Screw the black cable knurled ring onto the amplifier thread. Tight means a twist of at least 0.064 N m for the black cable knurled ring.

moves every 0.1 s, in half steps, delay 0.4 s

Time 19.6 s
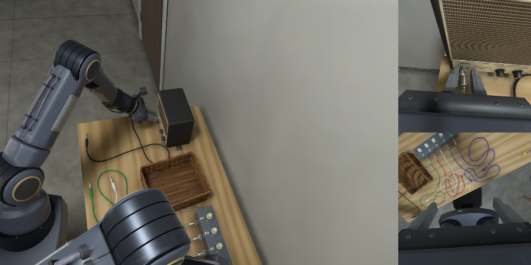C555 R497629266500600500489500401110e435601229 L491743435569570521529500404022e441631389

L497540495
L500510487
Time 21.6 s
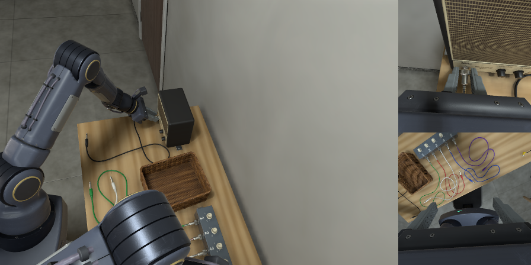C555 R497629266500600500489500401110e435601229 L491745435569569520529499404022e441633391

L499454503
L496486509
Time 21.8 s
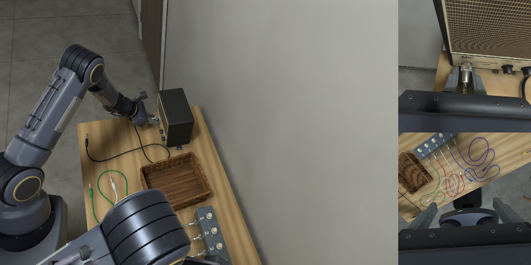C555 R497629266500600500489500401110e435601229 L491749435569570520529499404022e442637392

L495526512
L497552504
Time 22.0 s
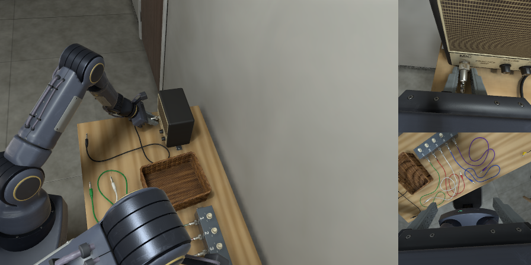C555 R497629266500600500489500401110e435601229 L491748434569570521530500404022e442635391

L497540495
L500510487
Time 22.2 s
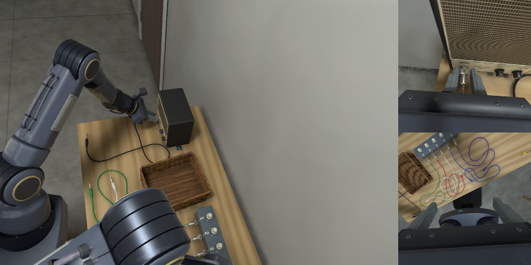C555 R496629266500600500489500401110e435601229 L491742434569570521529500404022e440631389

L503468485
L501444493
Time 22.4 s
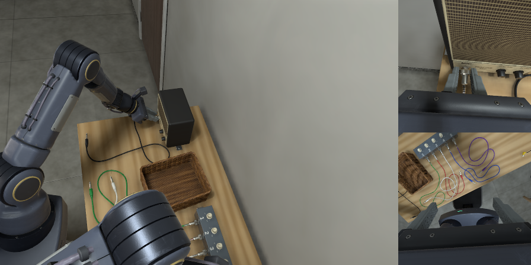C555 R497629266500600500489500401110e435601229 L491743435569569521529500404022e441633391

L499454503
L496488509
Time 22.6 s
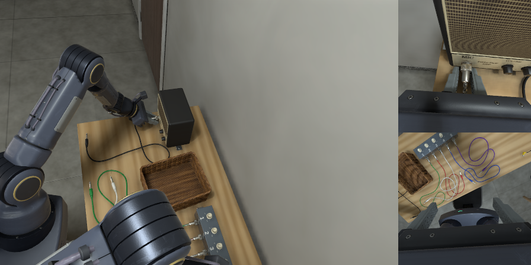C555 R497629266500600500489500401110e435601229 L491750435569570521529500404022e442637392

L495526512
L496550505
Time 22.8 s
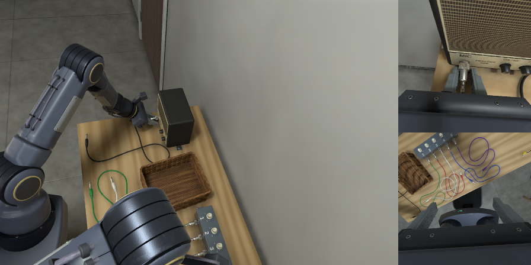C555 R497629266500600500489500401110e435601229 L491749434568570521530500404023e441635391

L499540494
L501510486
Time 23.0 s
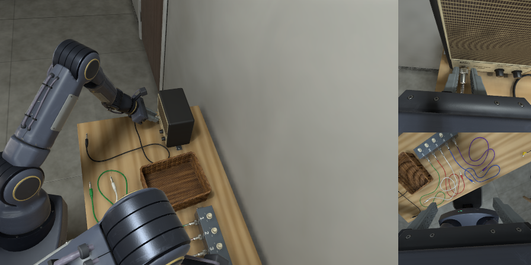C555 R497629266500600500489500401110e435601229 L491742434569570521529500404022e440631390

L501470486
L500444496
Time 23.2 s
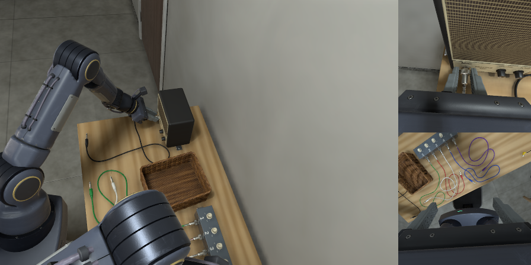C555 R497629266500600500489500401110e435601229 L491745435569569520529499404022e441633391

L501454502
L496486509
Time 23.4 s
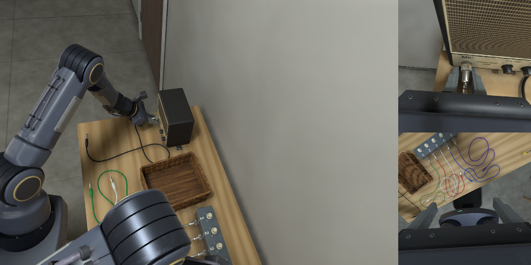C555 R497629266500600500489500401110e435601229 L491750435569570521529500404022e442637392

L495526512
L497550504
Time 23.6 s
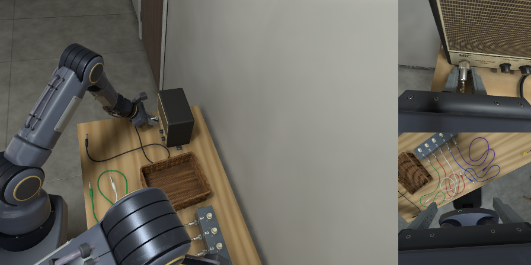C555 R497629266500600500489500401110e435601229 L491748434568570521530500405022e441635391

L499538494
L500508487
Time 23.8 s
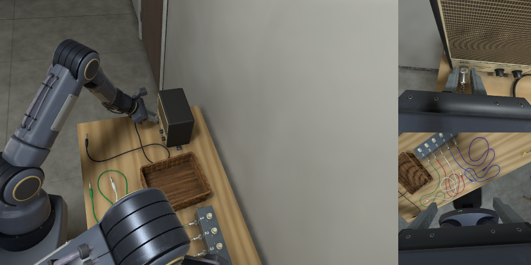C555 R496629266500600500489500401110e435601229 L491743434569570521529500404022e440631390

L501470486
L502444495
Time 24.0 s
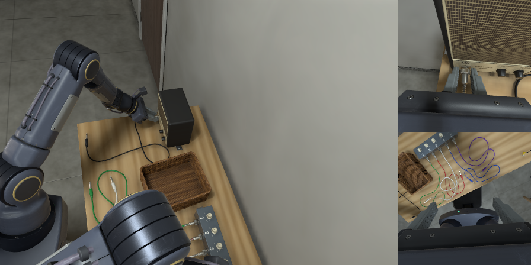C555 R497629266500600500489500401110e435601229 L491745435569569520529499404022e440633391

L501452502
L496484509
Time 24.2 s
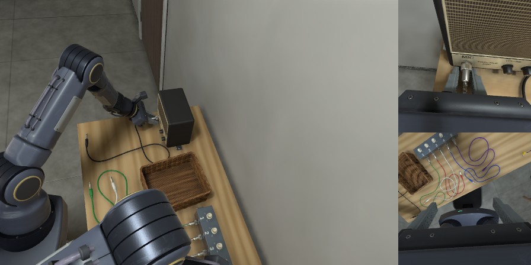C555 R497629266500600500489500401110e435601229 L491750435569570521529500404022e442637392

L495526512
L497552504
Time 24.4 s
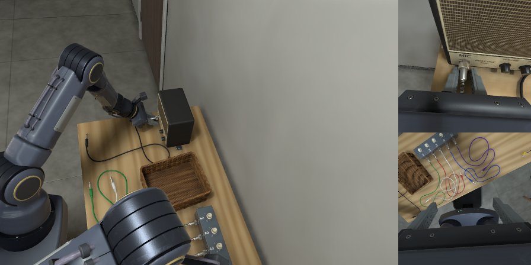C555 R497629266500600500489500401110e435601229 L491748434568570521530500405022e441635392

L499540494
L500508487
